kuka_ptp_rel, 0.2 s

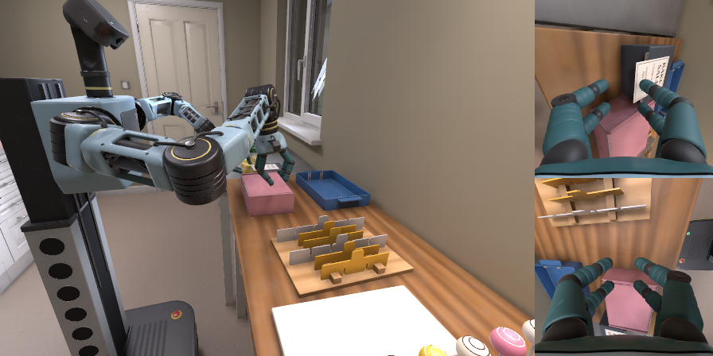R joints 80 43 -64 103 76 -104 -121, 511 -178 171, 21 -2 -98, -98 6 -21, 28, tips 19 -22 131, 19 22 131, -19 22 131, -19 -22 131. L joints 106 66 -119 135 -140 62 81, 489 204 90, 67 -5 -74, 74 -5 68, 40, tips 19 28 131, 19 -28 131, -19 -28 131, -19 28 131. Torso joints 662. Base. Camera 291 -813 420, 27 90 -35, 96 -28 1

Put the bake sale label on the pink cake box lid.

R: PTP_REL {A1 -0.01, A2 -0.03, A3 -0.02, A4 -0.10, A5 -0.02, A6 0.02, A7 -0.06}
R: GRIP(27.9)
L: PTP_REL {A1 -0.88, A2 -2.96, A3 0.82, A4 -5.46, A5 1.52, A6 -2.48, A7 -1.41}
L: GRIP(30.2)
L: SET_thumb({thumb_x -0.5, thumb_y -6.1, thumb_z -1.5})
L: SET_index({index_x 0.0, index_y 5.7, index_z 0.0})
L: SET_middle({middle_x 0.0, middle_y 4.3, middle_z -0.1})
L: SET_ring({ring_x 0.0, ring_y -4.2, ring_z -0.6})
